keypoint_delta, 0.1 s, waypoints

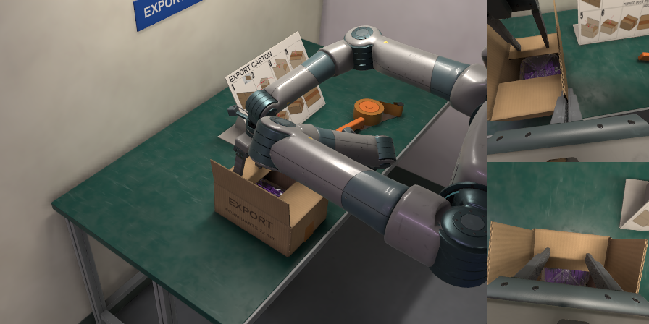R 16 1073 1230, -13 98 11, 66 0 75, 90. L 229 1067 1180, -44 78 44, 66 -5 75, 3. Base. Camera 1204, 0 64 77, 100 0 0

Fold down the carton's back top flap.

R488502488497500497503500504 L475508475535483539542493547 B500500500
